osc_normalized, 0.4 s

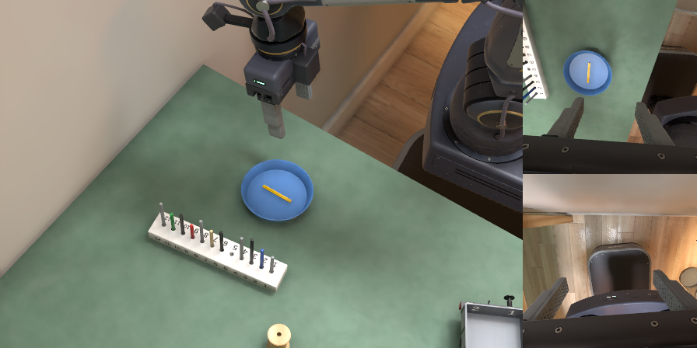R 374 48 968, 0 0 -100, 0 -100 0, 110. L 296 412 944, -17 1 -99, -2 -100 0, 66. Camera 7 1064 1875, 25 -49 -84, -88 -48 2

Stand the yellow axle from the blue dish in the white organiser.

[0.000, 0.000, 0.000, 0.000, 0.000, 0.000, -1.00, 0.029, 0.214, -0.316, 0.015, 0.453, -0.069, 0.27]
